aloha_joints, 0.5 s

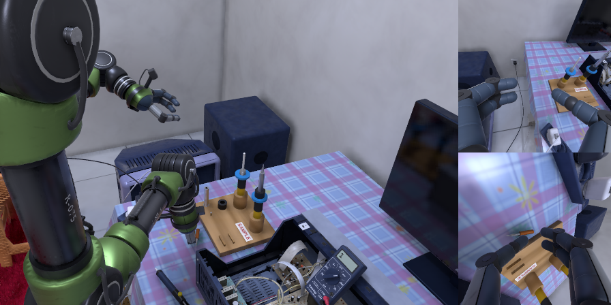R joints -33 -6 99 -12 -95 -25, 442 -1 62, 40 39 -83, 37 76 54, 20, tips 0 -19 146, 12 18 146, -12 18 146. L joints 24 -2 108 70 -102 32, 559 217 250, 76 -41 -50, -48 -88 0, 48, tips 0 33 130, 12 -33 132, -12 -33 131. Torso joints 504. Base. Camera 14 -601 800, 55 61 -57, 76 -65 5
[0.425, -0.035, 1.877, 1.220, -1.777, 0.558, 0.38, 0.000, 0.033, 0.130, 0.012, -0.033, 0.132, -0.012, -0.033, 0.131, -0.576, -0.101, 1.720, -0.207, -1.653, -0.436, 0.15, 0.000, -0.019, 0.146, 0.012, 0.018, 0.146, -0.012, 0.018, 0.146, 0.504, 0.000, 0.000, 0.000]

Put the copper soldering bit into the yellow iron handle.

[0.425, -0.035, 1.877, 1.220, -1.777, 0.558, 0.39, 0.000, 0.033, 0.130, 0.012, -0.033, 0.132, -0.012, -0.033, 0.132, -0.607, 0.005, 1.615, -0.398, -1.709, -0.810, 0.15, 0.000, -0.019, 0.145, 0.012, 0.018, 0.146, -0.012, 0.018, 0.146, 0.504, 0.000, 0.000, 0.000]
